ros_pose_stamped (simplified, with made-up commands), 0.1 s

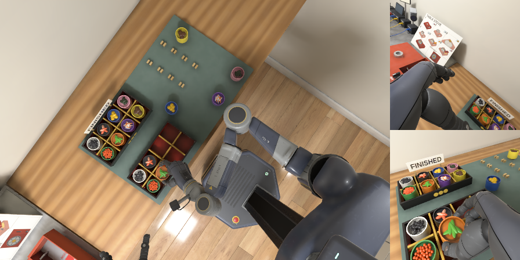R 474 89 105, 44 46 -77, 72 -70 0, 30, tips 14 15 124, 15 76 125, 7 45 63, -10 43 55, -22 42 50. L 436 246 412, 66 -45 -60, -53 -84 4, 96, tips 15 12 123, 21 -106 124, 4 -106 125, -13 -107 122, -28 -104 102. Camera 450 -70 1060, 2 -5 -100, -82 -57 1
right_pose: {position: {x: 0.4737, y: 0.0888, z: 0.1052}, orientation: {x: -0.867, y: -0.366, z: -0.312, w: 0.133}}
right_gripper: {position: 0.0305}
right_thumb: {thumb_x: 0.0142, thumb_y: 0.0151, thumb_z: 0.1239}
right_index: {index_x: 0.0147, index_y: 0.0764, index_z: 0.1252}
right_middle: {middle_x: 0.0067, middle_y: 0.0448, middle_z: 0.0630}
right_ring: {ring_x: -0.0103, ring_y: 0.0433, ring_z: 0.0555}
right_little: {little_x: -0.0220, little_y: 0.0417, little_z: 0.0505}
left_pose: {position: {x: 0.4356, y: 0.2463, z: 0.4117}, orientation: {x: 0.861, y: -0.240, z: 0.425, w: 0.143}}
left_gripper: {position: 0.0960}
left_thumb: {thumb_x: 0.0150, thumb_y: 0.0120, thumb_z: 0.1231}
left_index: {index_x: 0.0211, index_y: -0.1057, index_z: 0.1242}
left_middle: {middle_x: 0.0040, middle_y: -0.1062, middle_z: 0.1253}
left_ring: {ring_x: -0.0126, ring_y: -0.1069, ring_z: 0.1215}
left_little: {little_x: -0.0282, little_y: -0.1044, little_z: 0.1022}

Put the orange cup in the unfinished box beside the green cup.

right_pose: {position: {x: 0.4748, y: 0.0888, z: 0.0921}, orientation: {x: -0.867, y: -0.366, z: -0.312, w: 0.133}}
right_gripper: {position: 0.0149}
right_thumb: {thumb_x: 0.0150, thumb_y: 0.0273, thumb_z: 0.1221}
right_index: {index_x: 0.0159, index_y: 0.0645, index_z: 0.1235}
right_ring: {ring_x: -0.0106, ring_y: 0.0436, ring_z: 0.0554}
right_little: {little_x: -0.0215, little_y: 0.0417, little_z: 0.0504}
left_pose: {position: {x: 0.4356, y: 0.2465, z: 0.4117}, orientation: {x: 0.861, y: -0.239, z: 0.425, w: 0.142}}
